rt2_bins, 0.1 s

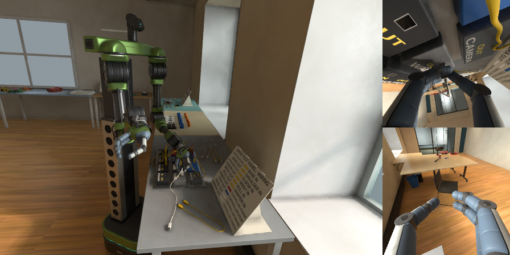R 471 -634 427, 15 -93 -34, -98 -20 9, 24, tips 0 -21 145, 12 20 146, -12 20 147. L 464 -102 64, 32 -62 -72, 95 15 29, 0, tips 0 10 144, 12 3 140, -12 -14 146. Base. Camera 896 -1113 738, -34 88 -32, 93 37 5

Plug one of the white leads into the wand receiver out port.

0 128 128 128 128 128 128 206 128 128 128 128 128 128 128 128 128 128 128 127 128 128 128 255 128 128 128 128 128 128 128 128 128 128 128 128
